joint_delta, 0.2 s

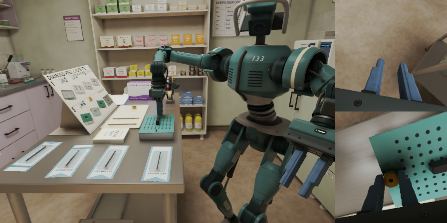R joints 108 52 -110 111 -81 81 -85, 428 -223 57, 0 0 -100, 63 78 0, 24. L joints 23 62 0 107 -120 82 12, 516 436 110, 64 -3 -77, -6 -100 -1, 24. Torso joints 375. Base. Camera 875 575 367, -50 -81 -32, -85 53 -3

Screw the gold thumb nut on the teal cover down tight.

R501499499499502500755494 B500500500
